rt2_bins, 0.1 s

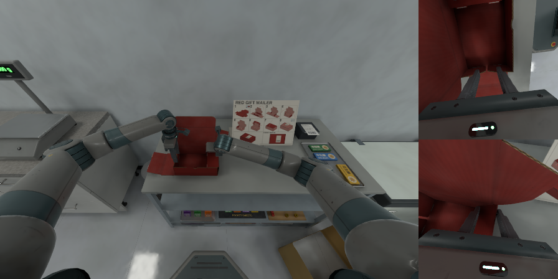R 686 -30 70, 56 12 -82, 8 -99 -9, 51. L 629 189 85, 0 0 -100, -100 -2 0, 51. Base. Head 0 45. Camera 134 1 718, 71 0 -71, 0 -100 0

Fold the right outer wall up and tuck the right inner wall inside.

0 128 128 128 128 128 128 155 128 128 128 128 128 128 156 128 128 128 128 128
